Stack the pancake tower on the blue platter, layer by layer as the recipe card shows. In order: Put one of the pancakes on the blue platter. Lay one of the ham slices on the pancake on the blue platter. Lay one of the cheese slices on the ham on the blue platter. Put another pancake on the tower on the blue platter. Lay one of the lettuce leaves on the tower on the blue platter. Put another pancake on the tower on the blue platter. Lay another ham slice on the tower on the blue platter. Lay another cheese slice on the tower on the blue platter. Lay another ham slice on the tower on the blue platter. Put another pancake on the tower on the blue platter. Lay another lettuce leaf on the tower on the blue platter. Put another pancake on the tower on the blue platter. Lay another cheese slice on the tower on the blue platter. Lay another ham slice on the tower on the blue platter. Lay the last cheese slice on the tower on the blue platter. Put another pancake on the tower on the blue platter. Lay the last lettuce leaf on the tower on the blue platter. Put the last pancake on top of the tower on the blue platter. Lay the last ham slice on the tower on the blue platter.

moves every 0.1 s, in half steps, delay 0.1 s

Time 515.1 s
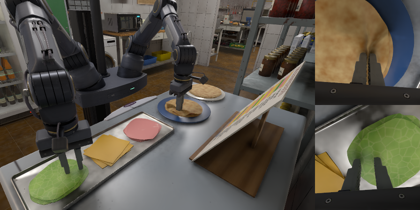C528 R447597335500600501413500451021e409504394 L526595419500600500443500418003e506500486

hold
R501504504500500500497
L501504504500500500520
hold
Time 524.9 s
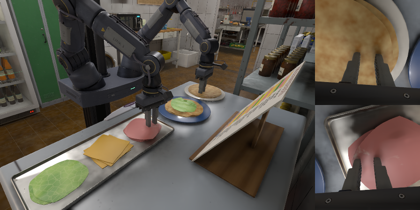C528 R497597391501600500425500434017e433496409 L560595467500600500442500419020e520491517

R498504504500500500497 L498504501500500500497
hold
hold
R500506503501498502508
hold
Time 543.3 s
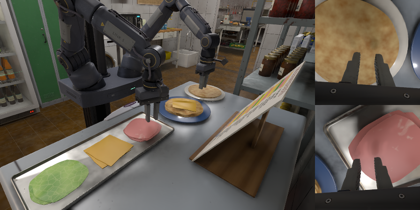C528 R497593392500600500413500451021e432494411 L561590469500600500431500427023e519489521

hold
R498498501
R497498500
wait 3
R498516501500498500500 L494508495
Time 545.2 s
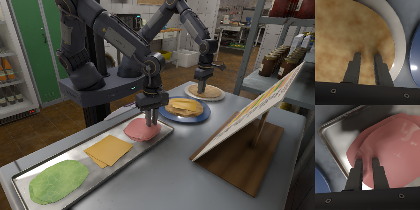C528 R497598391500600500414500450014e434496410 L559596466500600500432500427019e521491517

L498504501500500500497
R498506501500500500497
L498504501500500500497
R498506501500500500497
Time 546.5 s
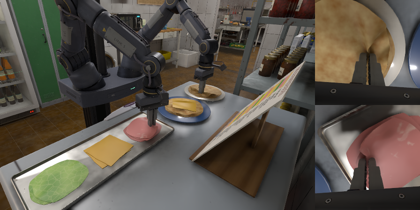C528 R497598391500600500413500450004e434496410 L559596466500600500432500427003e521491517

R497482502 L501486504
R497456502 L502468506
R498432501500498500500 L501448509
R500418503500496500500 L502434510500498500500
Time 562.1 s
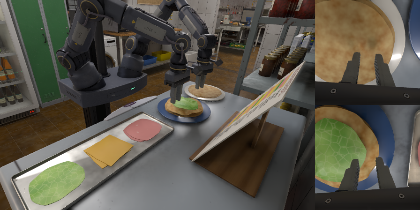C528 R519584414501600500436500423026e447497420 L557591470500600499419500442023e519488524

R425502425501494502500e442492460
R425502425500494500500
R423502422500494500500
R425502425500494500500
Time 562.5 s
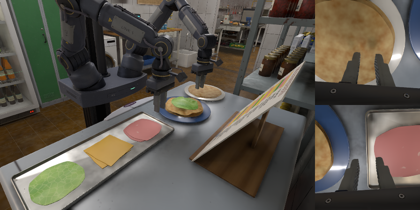C528 R502585397500600500440500420026e433494412 L557591470500600499419500442023e519488524

R425502425498494501500
R427502427498494501500
R425502425500494500500
R427502424500494500500
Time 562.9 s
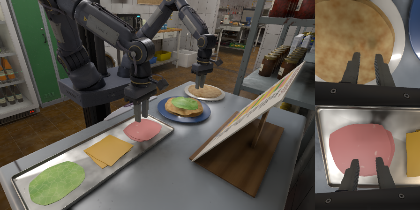C528 R484586379500600500444500417026e419492406 L557591470500600499419500442023e519488524

R431508429500494500500
R441518441500494500500
R452526453500494500500
R468526469498494501500
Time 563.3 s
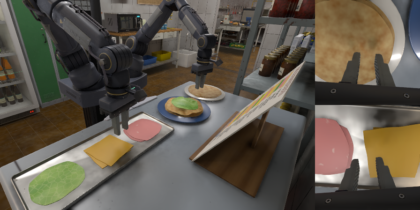C528 R472589366500600501448501415026e413494404 L557591470500600500419500442023e519488524

R479520481498494501500
R490510492
hold
hold
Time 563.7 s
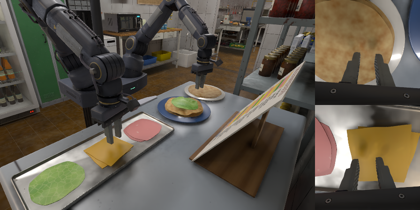C528 R468593362500600500450500413026e412496401 L557591470500600500419500442023e519488524

R500514503 L498514501
R500530503e504518485 L499528498
R500530500 L499530496
R500518500 L498520497
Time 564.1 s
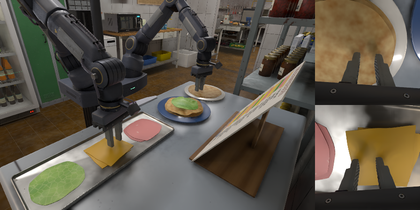C528 R468598362500600500450500413026e412498399 L557595469500600500419500442023e521490522

R500508503 L498508501
R500506503500500500497 L498504501500500500497
hold
hold
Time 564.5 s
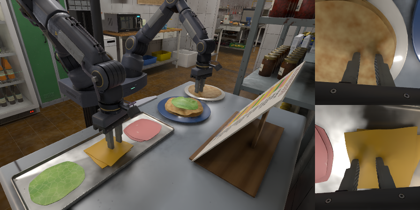C528 R469598362500600500450500413024e413498399 L557596469500600500419500442023e521490521

R500506503500500500497 L498504501500500500496
hold
R500506503502500499497 L498504501500500500497
hold
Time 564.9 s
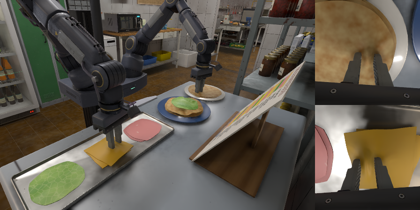C528 R469598362500600500450500413020e413499399 L557596469500600500419500442017e521490521

R498506504500500500497 L498504501500500500497
hold
R498506504500500500497 L497504502500500500497
hold
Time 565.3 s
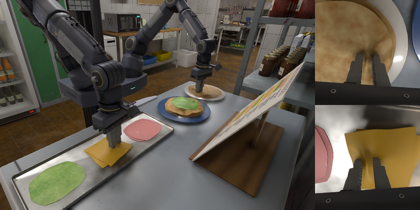C528 R469598362500600500450500413015e412498399 L557596469500600500419500442012e521490521

R500506503500500500497 L500504503500500500497
hold
R500506503501500502497 L498504501501500502497
hold
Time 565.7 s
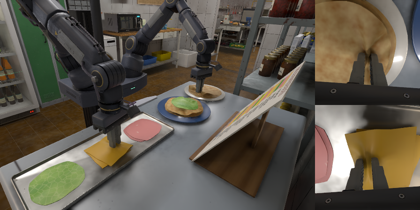C528 R469598362500600500450500413010e413498399 L557596469500600500419500442003e521490521

R498506504502500499497
hold
R497506502500500500497
hold
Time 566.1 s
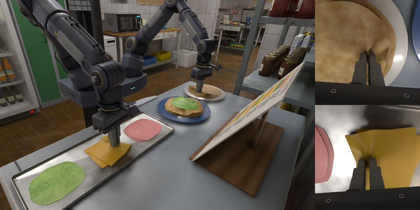C528 R469598362501600500450500413004e412498399 L557596469500600500419500442003e521490521

hold
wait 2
R498484504501500502508 L498486504
R498458504 L498466504
R500434503 L500444503
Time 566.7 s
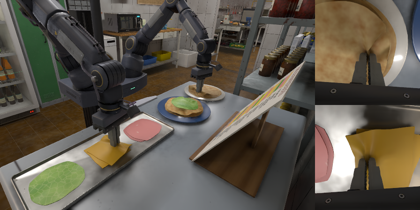C528 R468597362500600500450500413003e412498400 L557595469500600500419500442003e521490521

R502420503499498498500 L501432504499496498500
R514412512500494500500 L502420506499488498500
R530412525500488500500 L502414506500482500500
R554436542500486500500 L501418504500478500500
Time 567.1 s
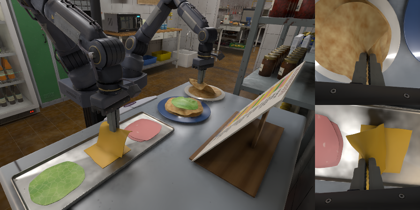C528 R470581363500600500452500412004e410492405 L557581470501600500421500439003e516485526

R572464557500484500500 L501426504500478500500
R579486564500484500500 L501438504500478500500
R583496566500484500500 L501448504500478500500
R582502565500484500500 L500462503500478500500
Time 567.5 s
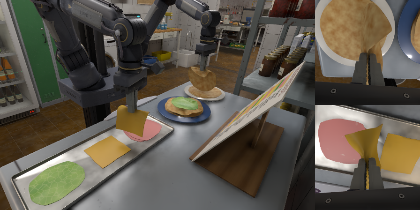C528 R486572376500600500463500407004e420491408 L558564471501600500434500425003e510481530

R582502565500484500500 L500474503500480500500
R582502565499484498500e559524505 L500486503
R580502566499484498500 L498494501500496500500
R582502565502484499500
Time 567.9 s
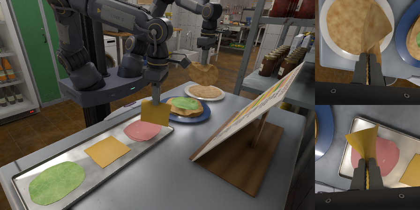C528 R505573390500600500475500403004e433496410 L558559471501600500442500418003e509480530

R580500566502484499500
R578504570500482500500
R569508574499484498500
R556516583499490498500
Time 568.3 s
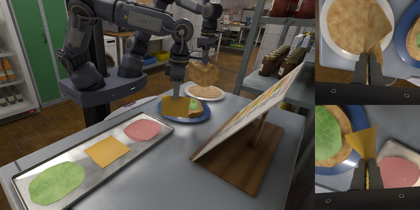C528 R523573404499600500487500401004e448501415 L558559471500600500443500418003e509480530

R540524589
R527530594
R514534593
R507538583
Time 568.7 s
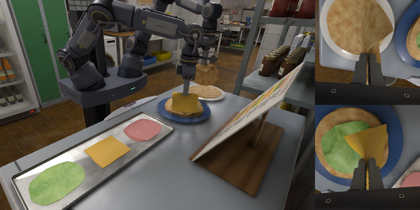C528 R531579424500600500490500401004e455503423 L558559471500600500443500418003e509480530

R503538564
R500542532
R498540501e511522488
R496532488
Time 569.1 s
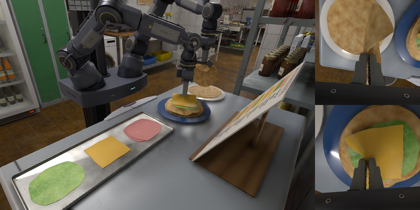C528 R533588435500600500490500401004e459505424 L558559471500600500443500418003e509480530

R496522488
R495510493
R495502496500498500500
hold
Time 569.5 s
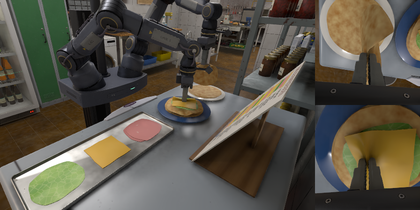C528 R532592433500600500490500400004e459507423 L558559471500600500443500418003e509480530

hold
hold
hold
hold
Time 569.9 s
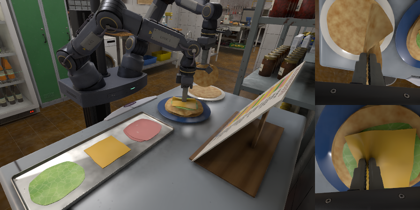C528 R532592433500600500491500400004e459507423 L558559471500600500443500418003e509480530

hold
hold
R496502498500500500523
hold
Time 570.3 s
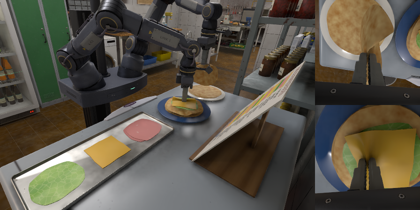C528 R532592433500600500491500400004e459507423 L558559471500600500443500418003e509480530

hold
hold
hold
hold
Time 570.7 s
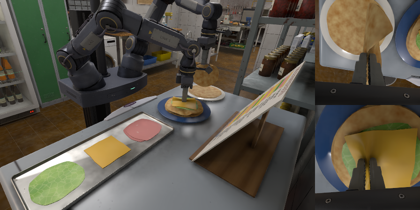C528 R532592433500600501491501400021e459507423 L558559471500600500443500418003e509480530

hold
hold
R497498500
R497488500
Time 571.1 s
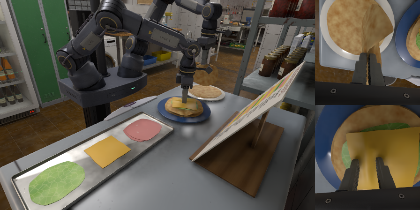C528 R532592433500600500491500400027e459507423 L558559471500600500443500418003e509480530

R495474496500504500500
R489462488500510500500
R480462475500518500497
R467474460500528500500 L497498500
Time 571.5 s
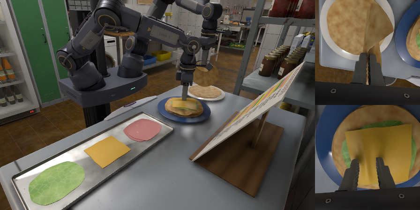C528 R532587432500600500487500401027e457504423 L558559471500600500443500418003e509480530

R460488450500534500500 L494498492
R458498447500536500497 L486498473
R455504443500536500500 L477500453
R456504445500534500500 L469504439
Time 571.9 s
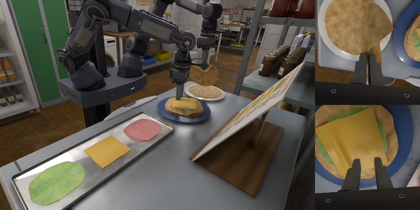C528 R523584420500600500461500408022e448498418 L556559467500600500443500418003e510481527

R455504443500536500500 L461508427
R457504442500536500500 L452518418
R456504445500536500500 L449528416
R456504445498536501500 L445538419
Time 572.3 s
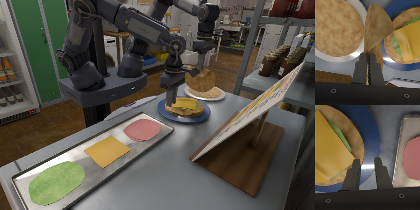C528 R514585407500600500438501422022e440496415 L548562451500600500443501418003e510484515

R456506445498536501500 L444544420
R459510448500536500500 L444544424
R463516450500536500500 L444546424
R468522459500534500500e487510482 L447546425e498538438
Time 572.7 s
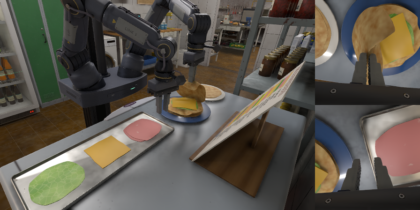C528 R505588395500600500418500442022e435495412 L536572433501600501443501418003e508489501

R474524467500536500500 L449548428e498540438
R482518478500536500500 L461548444e494536446
R488512489500530500500 L470550465
R493506497500514500500 L490548490
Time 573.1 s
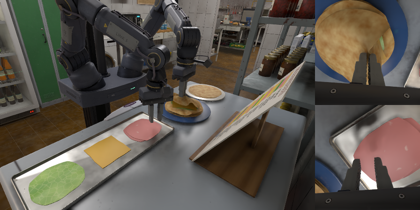C528 R500592389500600500406500466022e434496410 L526583419501600501443501418003e507497489

R498500501 L501542504
L504532509498500501500
L503518508
hold
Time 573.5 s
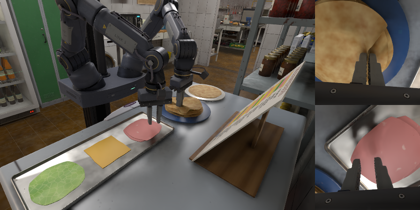C528 R499593388500600500405500469022e434496410 L526591419500600500443500418003e508499488

L501504504
hold
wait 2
R500514503
R500530503500498500500
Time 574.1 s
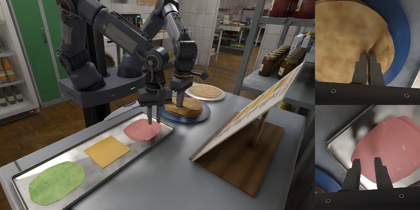C528 R499593388500600500405500469022e434496410 L526592419500600499443500418003e508499488

R500530503
R500518503
hold
R498504501500500500497
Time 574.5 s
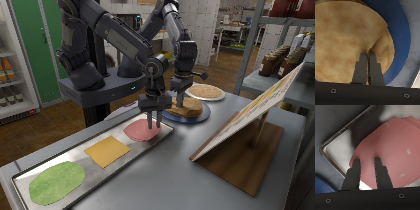C528 R499598389500600500405500468022e436498409 L526592419500600499443500418003e508499488

R498504501500498500496 L501504504502500499520
R500504503500500500508
hold
R500504503500500500508
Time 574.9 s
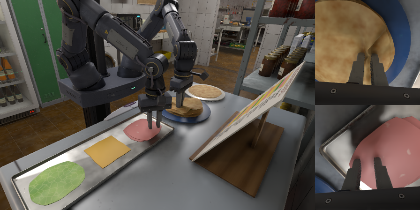C528 R499598389500600500405500468018e436498409 L526592419501600500443500418022e508499488

R498504501500500500497
hold
hold
R500504503500500500497
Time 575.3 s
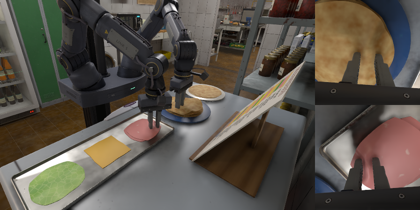C528 R499598388500600500405500468016e436498409 L526592419501600500443500418023e508499488

hold
R500504503500500500497
hold
R497504502500500500497
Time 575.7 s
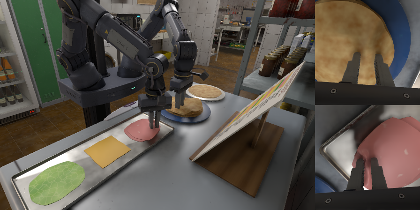C528 R499598389500600500405500468011e436498409 L526592419501600500443500418023e508499488

hold
R500504503500500500497
hold
hold
